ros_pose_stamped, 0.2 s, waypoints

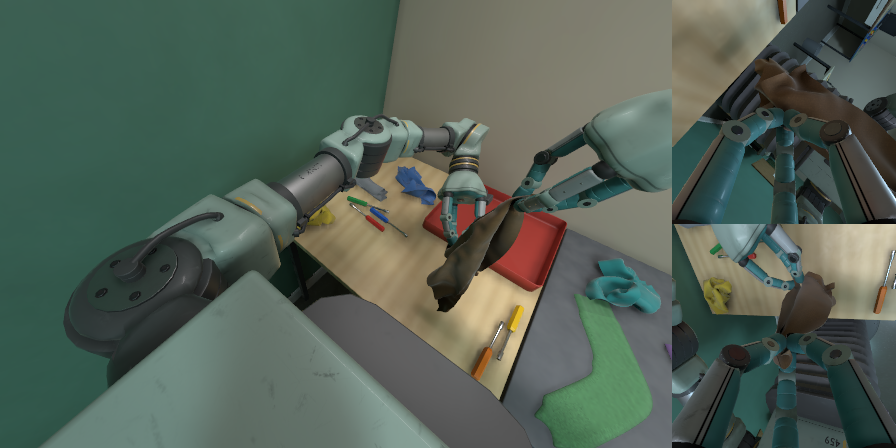R 433 -13 370, 3 37 -93, -66 -69 -30, 2, tips 0 -6 148, 7 7 148, -7 8 147. L 473 29 192, -76 -41 -50, 18 -88 43, 0, tips 0 6 148, 7 -3 148, -9 -4 149. Base. Camera 86 49 591, 49 41 -77, 64 -77 0
right_pose: {position: {x: 0.4335, y: -0.0126, z: 0.3700}, orientation: {x: -0.918, y: 0.347, z: 0.054, w: 0.183}}
right_gripper: {position: 0.0017}
right_thumb: {thumb_x: 0.0000, thumb_y: -0.0060, thumb_z: 0.1480}
right_index: {index_x: 0.0072, index_y: 0.0071, index_z: 0.1481}
right_middle: {middle_x: -0.0067, middle_y: 0.0080, middle_z: 0.1468}
left_pose: {position: {x: 0.4727, y: 0.0292, z: 0.1920}, orientation: {x: 0.867, y: -0.016, z: -0.436, w: 0.242}}
left_gripper: {position: 0.0001}
left_thumb: {thumb_x: 0.0000, thumb_y: 0.0065, thumb_z: 0.1475}
left_index: {index_x: 0.0068, index_y: -0.0032, index_z: 0.1485}
left_middle: {middle_x: -0.0092, middle_y: -0.0042, middle_z: 0.1493}
base: {forward: 0.0000, left: 0.0000, turn_left: 0.000}

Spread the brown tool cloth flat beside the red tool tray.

right_pose: {position: {x: 0.4334, y: -0.0127, z: 0.3701}, orientation: {x: -0.918, y: 0.347, z: 0.053, w: 0.182}}
right_gripper: {position: 0.0000}
right_thumb: {thumb_x: 0.0000, thumb_y: 0.0081, thumb_z: 0.1403}
right_index: {index_x: -0.0077, index_y: -0.0049, index_z: 0.1382}
right_middle: {middle_x: 0.0056, middle_y: -0.0032, middle_z: 0.1381}
left_pose: {position: {x: 0.4709, y: 0.0300, z: 0.1926}, orientation: {x: 0.867, y: -0.016, z: -0.436, w: 0.241}}
left_gripper: {position: 0.0040}
left_thumb: {thumb_x: 0.0000, thumb_y: -0.0063, thumb_z: 0.1406}
left_index: {index_x: -0.0093, index_y: 0.0059, index_z: 0.1379}
left_middle: {middle_x: 0.0112, middle_y: 0.0061, middle_z: 0.1372}
base: {forward: 0.0001, left: 0.0001, turn_left: 0.000}
